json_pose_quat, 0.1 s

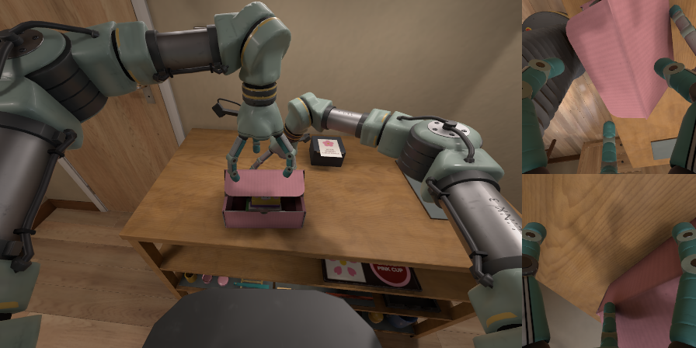R 655 -27 79, 22 32 -92, -97 0 -23, 142, tips 0 -82 147, 71 41 147, -70 42 147. L 468 10 233, -1 0 -100, 99 15 0, 111, tips 0 63 146, 55 -31 146, -55 -32 146. Base. Head 1 42. Camera 110 1 529, 74 1 -67, 2 -100 0
{"right": {"position": [0.655, -0.027, 0.079], "rotation": [0.195, -0.707, 0.679, 0.031], "gripper": 0.142, "thumb": [0.000, -0.082, 0.147], "index": [0.071, 0.041, 0.147], "middle": [-0.070, 0.042, 0.147]}, "left": {"position": [0.468, 0.010, 0.233], "rotation": [0.003, -0.654, -0.757, 0.001], "gripper": 0.111, "thumb": [0.000, 0.063, 0.146], "index": [0.055, -0.031, 0.146], "middle": [-0.055, -0.032, 0.146]}, "base": [0.000, 0.000, 0.000], "head": [0.017, 0.733]}

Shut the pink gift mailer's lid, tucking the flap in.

{"right": {"position": [0.653, -0.026, 0.075], "rotation": [0.190, -0.712, 0.675, 0.023], "index": [0.071, 0.041, 0.146], "middle": [-0.066, 0.047, 0.147]}, "left": {"position": [0.496, 0.008, 0.231], "rotation": [0.000, -0.714, -0.700, -0.002], "gripper": 0.110, "index": [0.054, -0.032, 0.147], "middle": [-0.055, -0.031, 0.146]}, "head": [0.016, 0.733]}
